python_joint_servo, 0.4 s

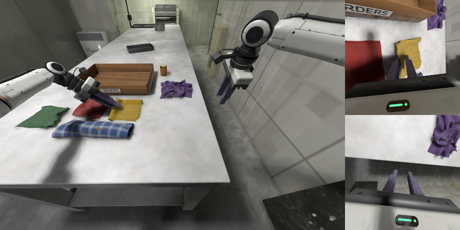R joints 107 40 -97 91 91 -85 -40, 562 -212 127, 26 -1 -97, 97 0 26, 36. L joints 82 44 -84 44 124 -80 -4, 619 299 28, 13 -62 -78, -4 -78 62, 20. Torso joints 396. Base. Head 0 45. Camera 151 0 427, 71 0 -71, 0 -100 0
right.servo_j([1.872, 0.707, -1.693, 1.587, 1.595, -1.478, -0.692])
right.gripper.move(0.036)
left.servo_j([1.431, 0.761, -1.458, 0.769, 2.168, -1.391, -0.073])
left.gripper.move(0.020)
torso.move(0.396)
base.move(0.000, 0.000, 0.000)
head.move(-0.001, 0.783)

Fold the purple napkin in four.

left.servo_j([1.434, 0.768, -1.456, 0.777, 2.167, -1.394, -0.069])
head.move(-0.003, 0.783)
